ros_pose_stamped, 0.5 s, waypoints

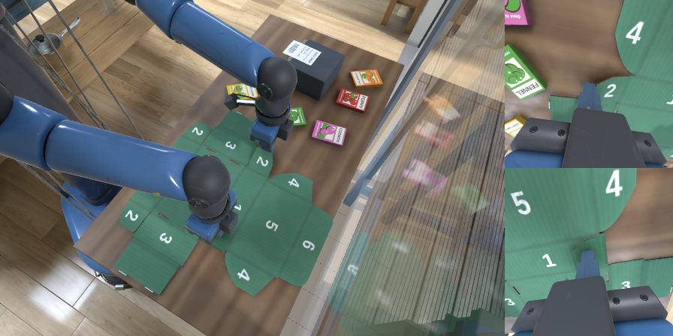R 541 -74 20, 0 -1 -100, 0 -100 1, 0. L 543 159 24, 1 0 -100, -1 -100 0, 0. Base. Camera 692 -229 668, -21 43 -88, 88 48 3
right_pose: {position: {x: 0.5411, y: -0.0743, z: 0.0196}, orientation: {x: 1.000, y: -0.002, z: 0.002, w: 0.004}}
right_gripper: {position: 0.0000}
left_pose: {position: {x: 0.5427, y: 0.1586, z: 0.0235}, orientation: {x: 1.000, y: -0.004, z: 0.003, w: 0.000}}
left_gripper: {position: 0.0000}
base: {forward: 0.0000, left: 0.0000, turn_left: 0.000}

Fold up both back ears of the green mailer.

right_pose: {position: {x: 0.5410, y: -0.0727, z: 0.0165}, orientation: {x: 1.000, y: -0.002, z: 0.001, w: 0.002}}
left_pose: {position: {x: 0.5427, y: 0.1128, z: 0.0447}, orientation: {x: 1.000, y: -0.005, z: 0.001, w: 0.002}}
base: {forward: 0.0000, left: 0.0001, turn_left: 0.001}
